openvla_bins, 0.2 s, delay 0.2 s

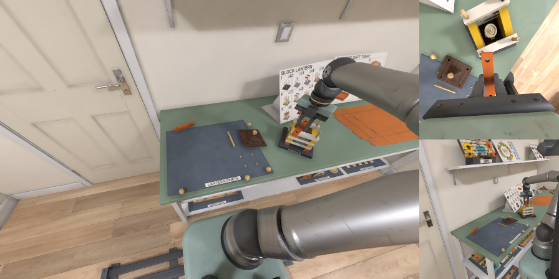R 383 -54 584, 0 65 76, 70 54 -46, 21. Base. Camera 588, 0 -66 -75

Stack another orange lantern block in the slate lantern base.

166 118 138 128 113 110 0 128 128 128
